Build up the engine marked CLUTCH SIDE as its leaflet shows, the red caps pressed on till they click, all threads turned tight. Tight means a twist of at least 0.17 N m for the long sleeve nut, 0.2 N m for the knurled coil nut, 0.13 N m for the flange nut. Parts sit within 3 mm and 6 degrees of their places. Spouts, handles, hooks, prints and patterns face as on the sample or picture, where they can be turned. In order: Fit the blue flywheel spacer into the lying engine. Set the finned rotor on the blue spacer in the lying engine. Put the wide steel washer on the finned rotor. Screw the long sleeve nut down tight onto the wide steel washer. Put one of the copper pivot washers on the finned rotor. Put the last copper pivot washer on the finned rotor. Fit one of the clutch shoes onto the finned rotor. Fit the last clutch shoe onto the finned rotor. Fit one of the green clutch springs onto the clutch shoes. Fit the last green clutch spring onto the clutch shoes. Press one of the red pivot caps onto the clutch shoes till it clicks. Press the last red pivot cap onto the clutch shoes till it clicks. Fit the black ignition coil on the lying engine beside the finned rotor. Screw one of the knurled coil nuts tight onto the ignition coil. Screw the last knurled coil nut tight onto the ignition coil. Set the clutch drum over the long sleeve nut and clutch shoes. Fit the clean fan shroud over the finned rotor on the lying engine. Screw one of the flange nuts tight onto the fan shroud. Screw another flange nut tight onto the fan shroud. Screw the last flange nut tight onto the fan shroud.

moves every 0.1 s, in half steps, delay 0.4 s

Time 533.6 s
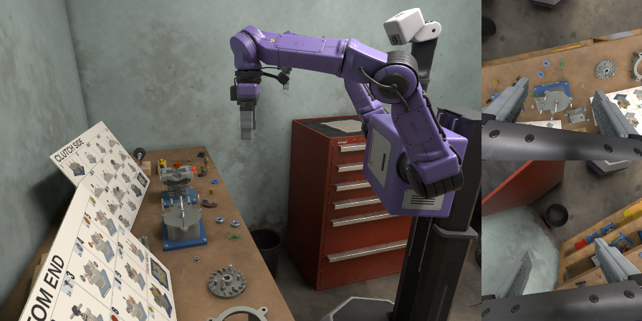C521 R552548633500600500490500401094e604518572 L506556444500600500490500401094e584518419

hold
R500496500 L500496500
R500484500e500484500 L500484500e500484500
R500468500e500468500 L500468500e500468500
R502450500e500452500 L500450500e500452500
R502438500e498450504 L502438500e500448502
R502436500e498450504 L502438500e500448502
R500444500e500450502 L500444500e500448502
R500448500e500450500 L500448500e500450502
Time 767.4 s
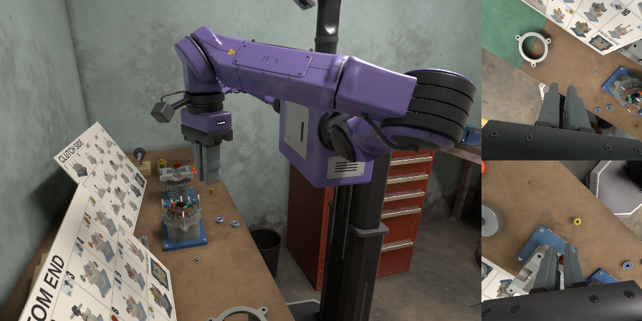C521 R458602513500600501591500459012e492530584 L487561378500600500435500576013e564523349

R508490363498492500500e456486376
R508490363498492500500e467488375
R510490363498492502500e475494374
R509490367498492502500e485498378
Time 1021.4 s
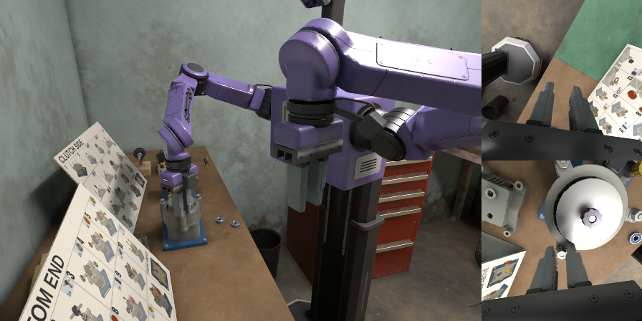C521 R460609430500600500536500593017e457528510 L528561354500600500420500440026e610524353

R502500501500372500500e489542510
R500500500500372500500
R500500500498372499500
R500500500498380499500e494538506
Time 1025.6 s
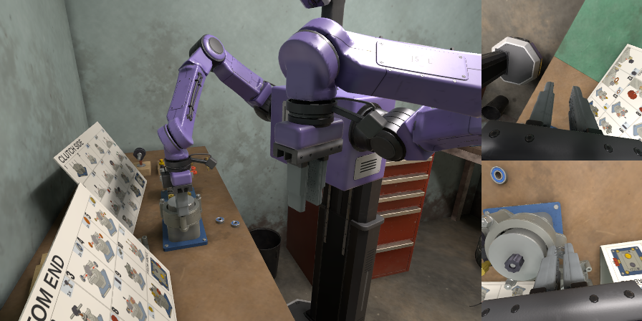C521 R460609430500600500528500404011e473505498 L528561354500600500420500440026e610524353

R500500500502628501500
R500500500502628501500
R500500500502628501500e551492464
R500500500502628501500
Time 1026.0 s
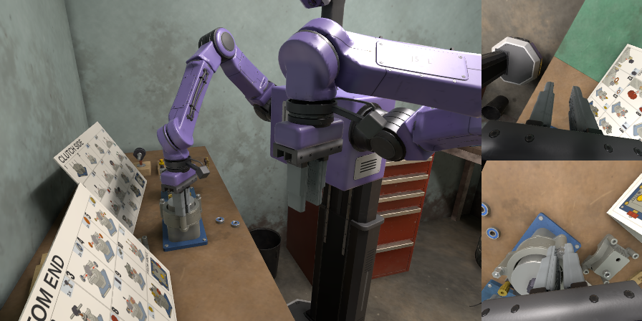C521 R460609430501600500452500412011e482501491 L528561354500600500420500440026e610524353

R500500500502620501500
R500500500502584501500
hold
hold
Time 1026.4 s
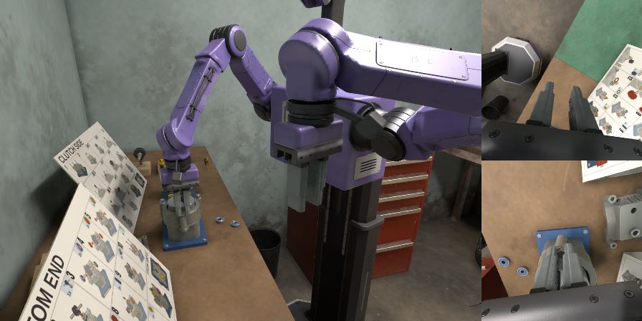C521 R460609430501600500402501482011e493498483 L528561354500600500420500440026e610524353

hold
R500500500499500502500
hold
hold
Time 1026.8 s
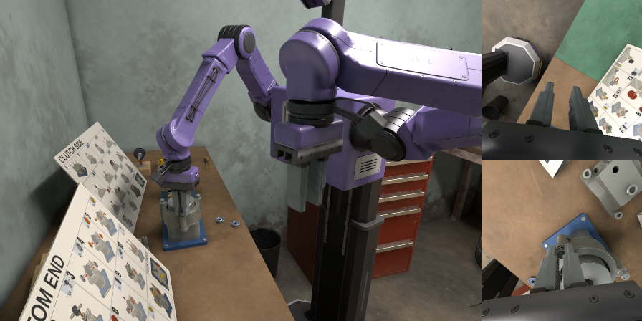C521 R460609430501600500402500519011e497498480 L528561354500600500420500440026e610524353

hold
R500500500500500500510
R500500500500500500506
hold
hold
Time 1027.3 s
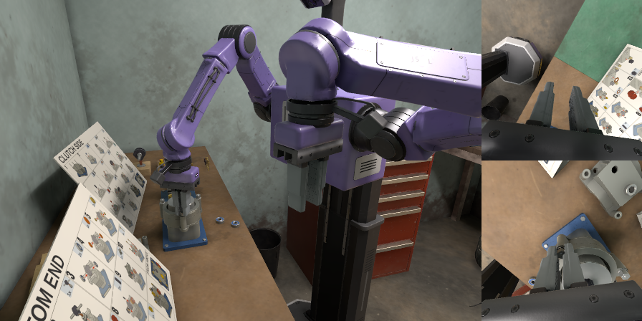C521 R460609430500600500402500519011e497498480 L528561354500600500420500440026e610524353

R499500502500492500500
R499500502500456500500
R500500500500414500500e462500526
R500500500500384500500
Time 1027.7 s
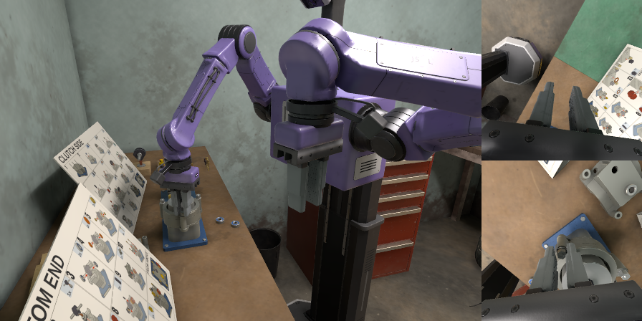C521 R460609430500600500402500519017e497498480 L528561354500600500420500440026e610524353

R500500500500374500500
R499500502500372500500
R500500500500372500500e445514539
R500500500500372500500
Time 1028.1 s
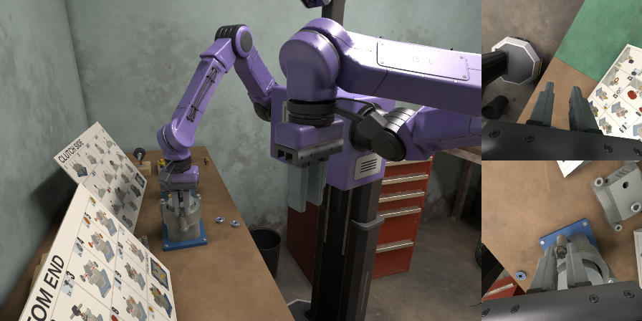C521 R460609430500600500402500478017e492498483 L528561354500600500420500440026e610524353

R500500500501372498500
R499500502501374498500
R500500500500374500500e449528539
R500500500498372499500
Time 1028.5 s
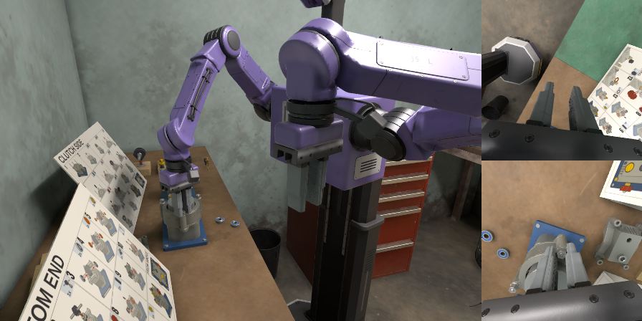C521 R460609430500600500447500415017e483500490 L528561354500600500420500440026e610524353

R500500500498372499500
R499500502500372500500
R500500500500372500500e458538530
R502500501500372500500
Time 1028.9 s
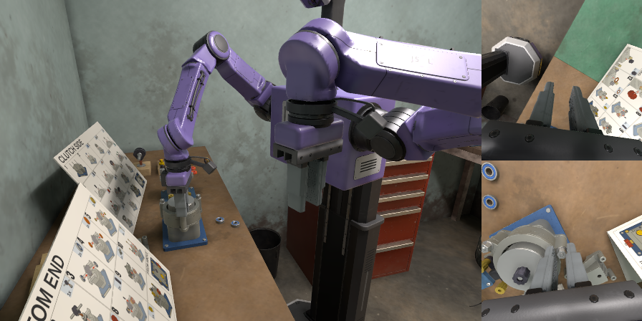C521 R460609430500600500512500401017e477503495 L528561354500600500420500440026e610524353

R500500500500372500500e460544529
R500500500500372500500
R500500500500372500500e469546523
R500500500500372500500
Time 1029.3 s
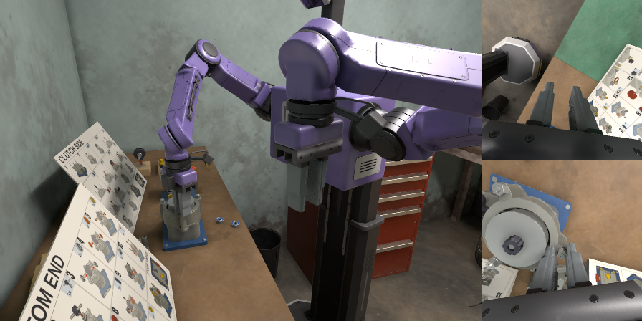C521 R460609430500600500579500439017e469509501 L528561354500600500420500440026e610524353

R500500500500374500500e473546521
R500500500500374500500
R500500500500372500500
R500502500500372500500e482542514
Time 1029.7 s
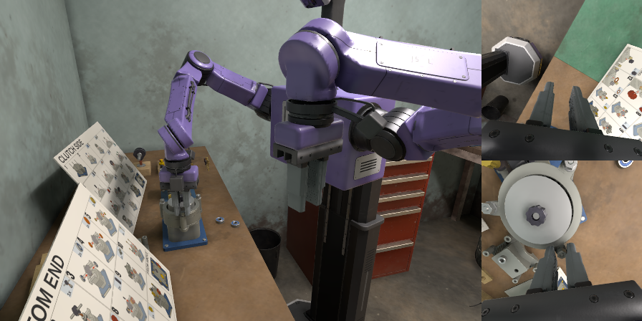C521 R459609430500600500597500522017e461519507 L528561354500600500420500440026e610524353

R502500501500372500500
R502500501500372500500e483544515
R500500500500372500500
R500500500498372499500
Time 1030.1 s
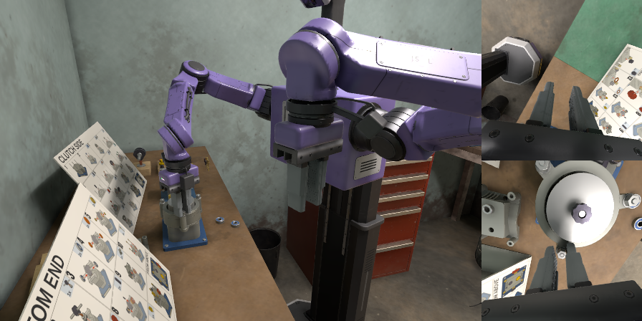C521 R459609430500600500553500585017e458526509 L528561354500600500420500440026e610524353

R500500500498372499500e489542510
R500500500500372500500
R500500500500372500500
R500500500500372500500e493540507
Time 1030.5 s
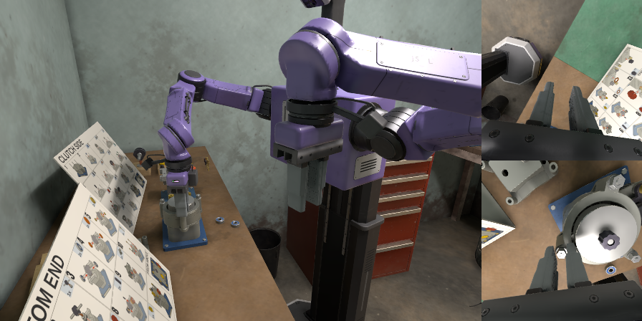C521 R460609431500600500478500598017e455533511 L528561354500600500420500440026e610524353

R500500500500378500500
R500500500500416500500
R500500500500458500500
hold
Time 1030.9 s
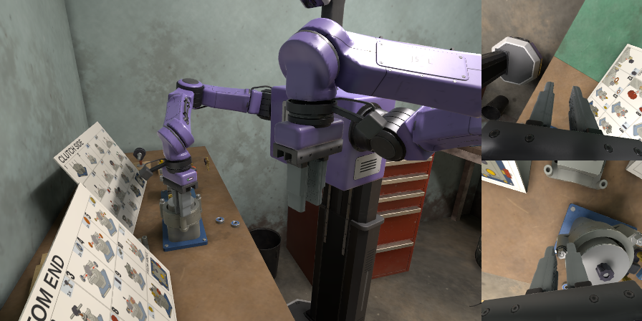C521 R460609430500600500416500554017e454540513 L528561354500600500420500440026e610524353

R502500501500498500500
hold
R500500500500500500483
hold
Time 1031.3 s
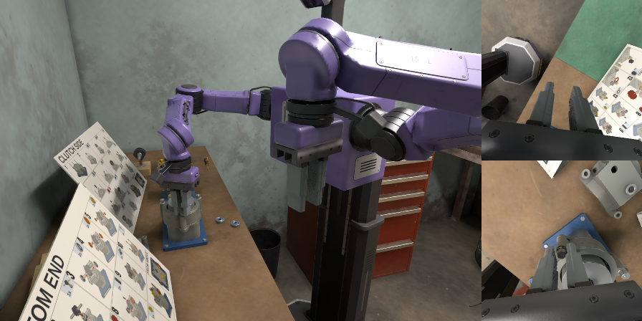C521 R459609430500600500402500519017e453543513 L527561354500600500420500440026e610524353

R500500500
hold
hold
hold
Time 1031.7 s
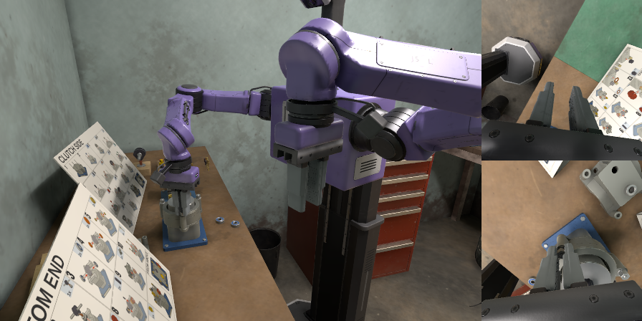C521 R460609431500600500402500519011e453543513 L528561354500600500420500440026e610524353

R500500500500544500500
R500500500500588500500e503478499
R500500500500620500500
R500500500500626500500
R500500500500628500500e507466493
R500500500500628500500
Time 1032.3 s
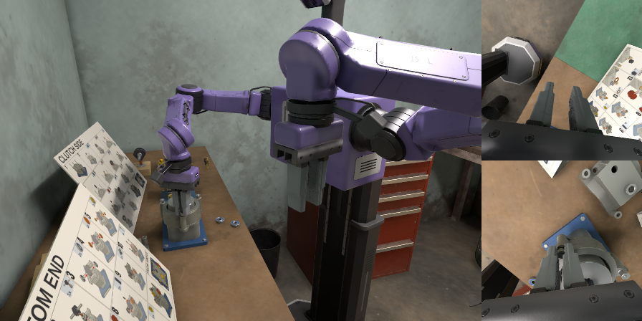C521 R460609431500600500405500531011e453541513 L528561354500600500420500440026e610524353

R500500500500628500500
R500500500500628500500e511462490
R500500500500628500500
R500500500502628501500
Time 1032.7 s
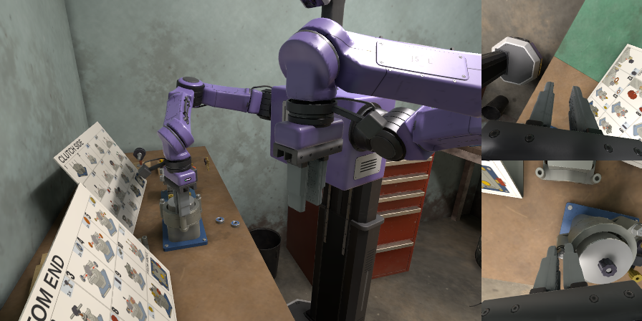C521 R460609430500600500454500589011e454535512 L528561354500600500420500440026e610524353

R500500500502628501500e517460485
R500500500500630500500
R500500500500630500500
R500500500500628500500e522458483
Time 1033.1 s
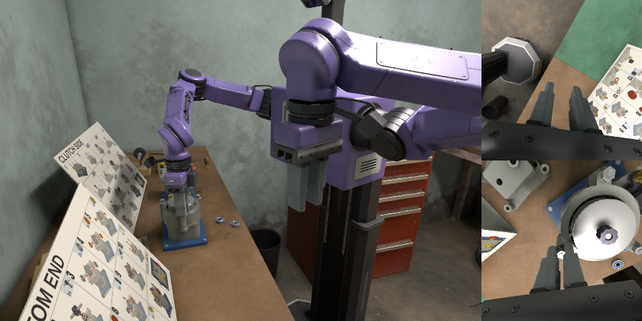C521 R460609430500600500520500598011e456530511 L528561354500600500420500440026e610524353

R500500500500628500500
R500500500500628500500e526462478
R500500500500628500500
R500500500502628501500
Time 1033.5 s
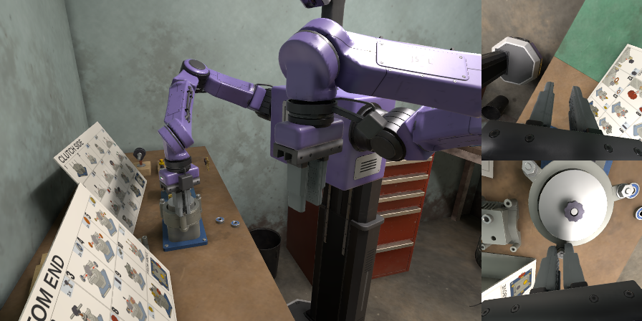C521 R460609430500600500589500546011e460520507 L528561354500600500420500440026e610524353

R500500500503628499500e534460472
R500500500500628500500
R500500500500628500500
R500500500500628500500e544466468
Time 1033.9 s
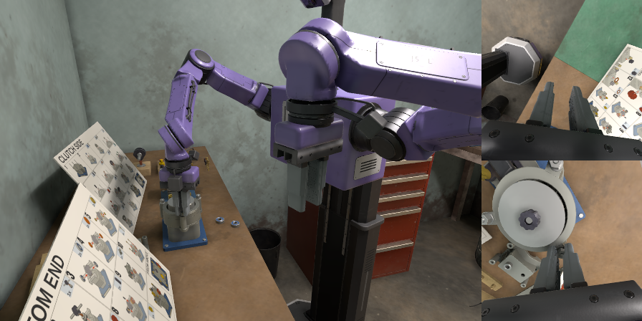C521 R460609430500600500595500470011e466513503 L528561354500600500420500440026e610524353

R500502500500628500500
R500502500502628501500
R500500500502628501500e548472464
R500500500502628501500
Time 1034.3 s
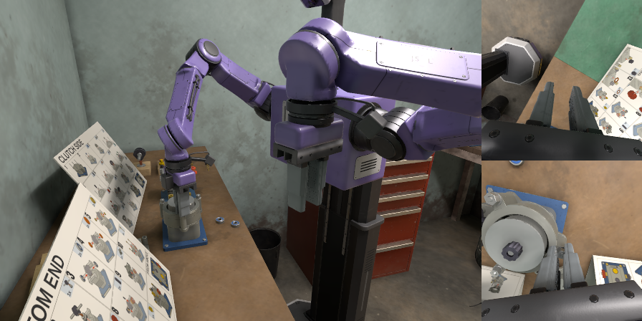C521 R460609430500600500555500416011e471507499 L528561354500600500420500440026e610524353

R500500500502628501500
R500500500500628500500
R500500500502628501500e550488463
R500500500502628501500
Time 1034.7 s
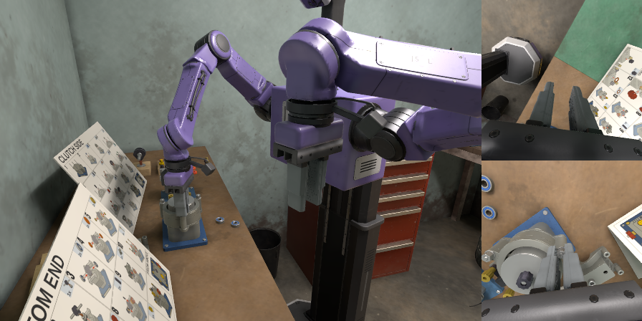C521 R460609430500600500479500402011e479502493 L528561354500600500420500440026e609524353

R500500500502626501500
R500500500501620503500
R500500500501584503500
hold
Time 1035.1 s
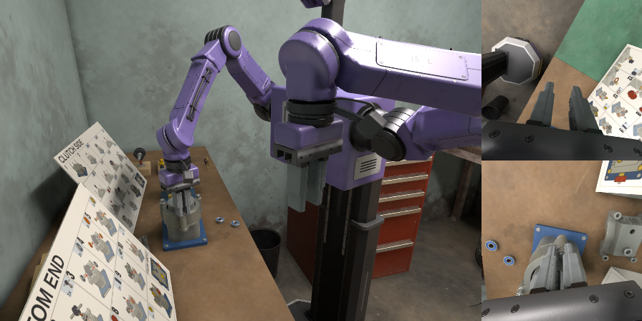C521 R460609430501600500411501454011e490498485 L528561354500600500420500440026e610524353

R500500500500512500500
hold
hold
R500500500500500500510
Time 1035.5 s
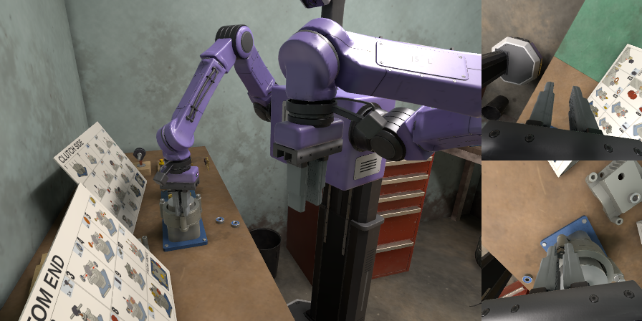C521 R460609430500600500401500517011e497498480 L528561354500600500420500440026e610524353

R500500500500500500506
hold
hold
R499500502500492500500
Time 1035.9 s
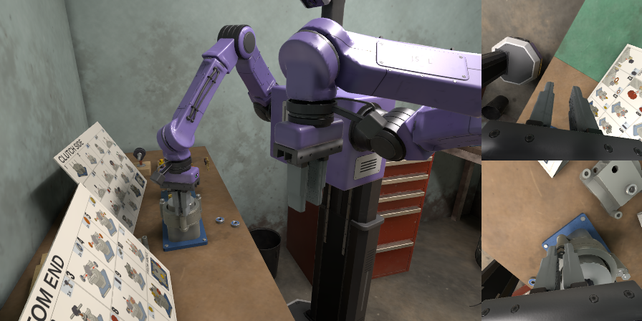C521 R460609430500600500402500519011e497498480 L528561354500600500420500440026e610524353

R499500502500456500500e476500516
R500500500500414500500
R500500500500384500500
R500500500500374500500
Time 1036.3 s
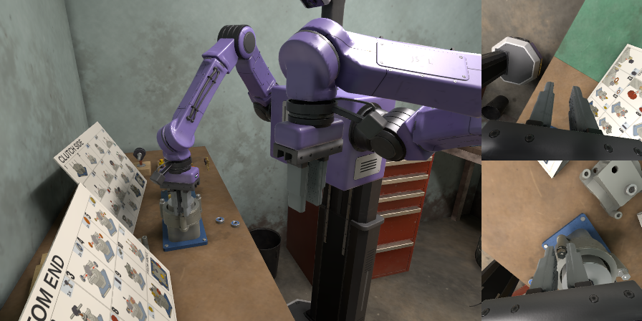C521 R460609430500600500402500519017e497498480 L528561354500600500420500440026e610524353

R502500501500372500500e447512540
R502500501500372500500
R500500500500372500500
R499500502501372498500
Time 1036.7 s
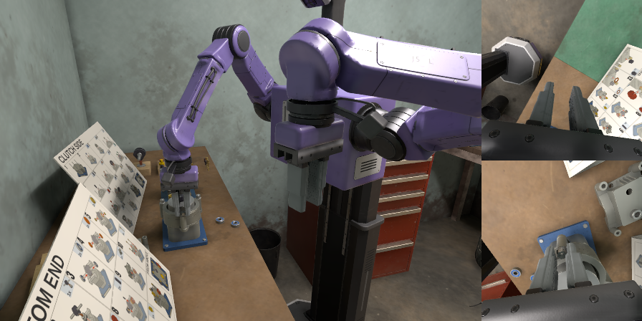C521 R459609430500600500405500469017e490498485 L528561354500600500420500440026e610524353

R499500502501372498500e446526537
R500500500501372498500
R500500500500372500500
R500500500498372499500e453534534
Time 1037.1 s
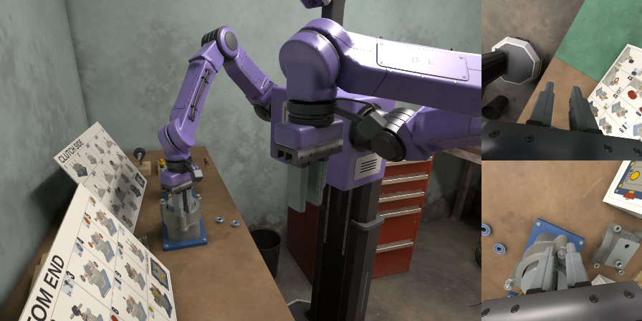C521 R460609430499600500455500411017e481501492 L528561354500600500420500440026e610524353

R500500500498374499500
R500500500500374500500e455542533
R500500500500372500500
R500500500500372500500
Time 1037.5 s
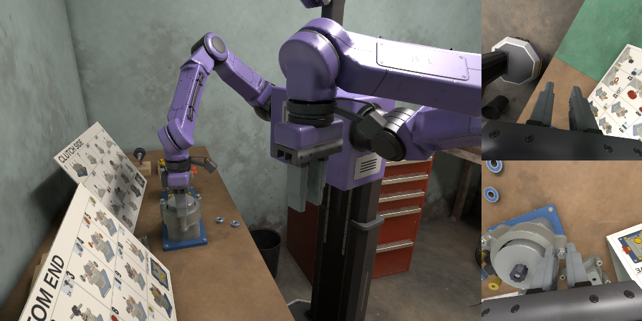C521 R460609430500600500532500405017e472506498 L527561354500600500420500440026e610524353

R499500502500372500500e467542526
R500500500500372500500
R500500500500372500500e470546521
R500500500500372500500
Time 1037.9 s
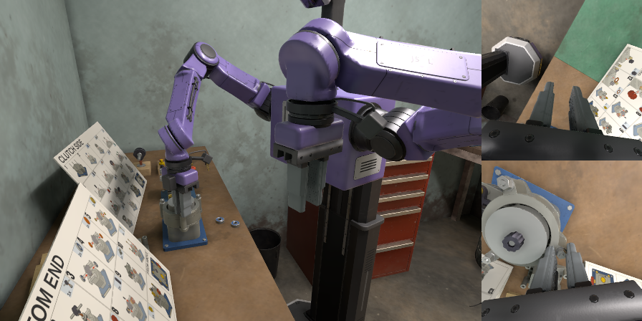C521 R460609430500600500589500455017e465513504 L528561354500600500420500440026e610524353

R500502500500372500500
R500502500500372500500e479544518
R500500500500372500500
R500500500500372500500
